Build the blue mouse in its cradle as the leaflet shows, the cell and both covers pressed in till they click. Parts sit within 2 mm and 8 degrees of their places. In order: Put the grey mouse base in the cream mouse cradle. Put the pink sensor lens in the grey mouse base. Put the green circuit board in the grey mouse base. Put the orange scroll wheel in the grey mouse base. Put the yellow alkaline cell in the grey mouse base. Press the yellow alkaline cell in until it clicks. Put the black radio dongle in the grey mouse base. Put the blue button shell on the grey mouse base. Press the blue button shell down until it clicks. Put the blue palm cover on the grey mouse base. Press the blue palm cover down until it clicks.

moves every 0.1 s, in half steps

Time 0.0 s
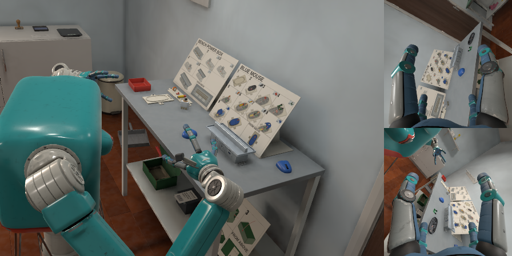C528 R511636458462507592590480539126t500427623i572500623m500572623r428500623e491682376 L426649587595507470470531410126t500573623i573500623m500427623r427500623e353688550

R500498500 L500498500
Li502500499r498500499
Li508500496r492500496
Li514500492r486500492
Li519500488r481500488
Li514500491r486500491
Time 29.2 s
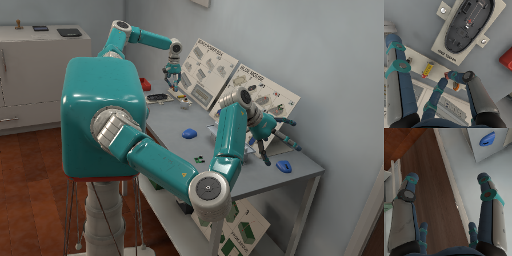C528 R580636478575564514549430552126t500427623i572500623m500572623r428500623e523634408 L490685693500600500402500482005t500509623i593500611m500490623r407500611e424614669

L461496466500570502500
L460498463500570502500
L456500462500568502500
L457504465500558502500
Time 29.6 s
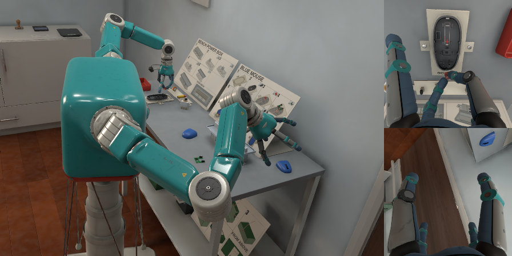C528 R580636478575564514549430552126t500427623i572500623m500572623r428500623e523634408 L481685685500600500406500533005t500509623i593500611m500490623r407500611e415606666

L461510467500546500500
L471516474500530500500
L484522488500514500500
L495520497
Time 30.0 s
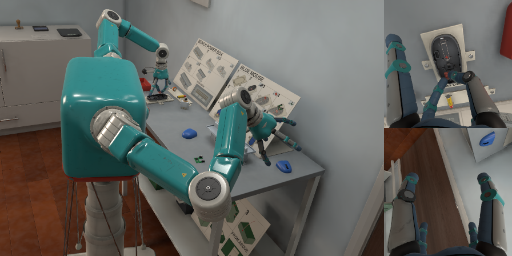C528 R580636478575564514549430552126t500427623i572500623m500572623r428500623e523634408 L476690680501600500414500551005t500509623i593500611m500490623r407500611e412602664

hold
L500500500
hold
hold
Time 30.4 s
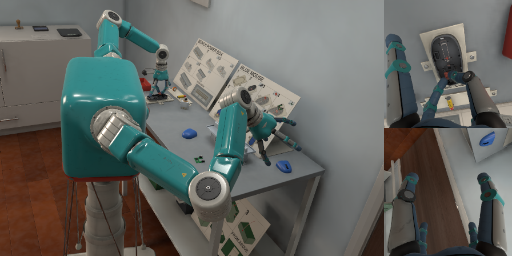C528 R580636478575564514549430552126t500427623i572500623m500572623r428500623e523634408 L476691680500600500414500550005t500509623i593500611m500490623r407500611e412603665

hold
L498510500501500502500
L498520500501502502500
L498522501
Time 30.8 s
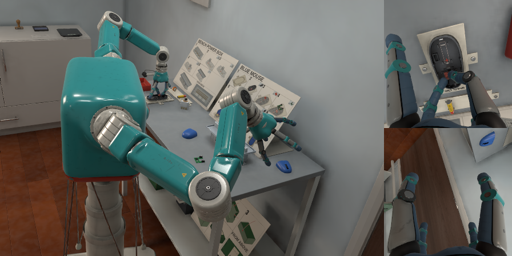C528 R580636478575564514549430552126t500427623i572500623m500572623r428500623e523634408 L476694680499600501414499551005t500509623i593500611m500490623r407500611e413604665

L498516501m500501500
L498508500
Lt500501500m500499500
Lt500503500m500498500
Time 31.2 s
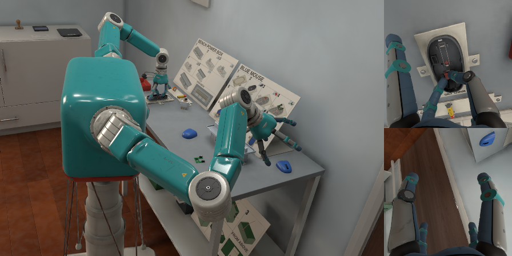C528 R580636478575564514549430552126t500427623i572500623m500572623r428500623e523634408 L476696680499600501414499551006t500509623i593500611m500490623r407500611e414605666

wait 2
Lt500501500i502500498m500499500r498500498
Lt500501500
Li503500498r498500498
Li503500497r497500497
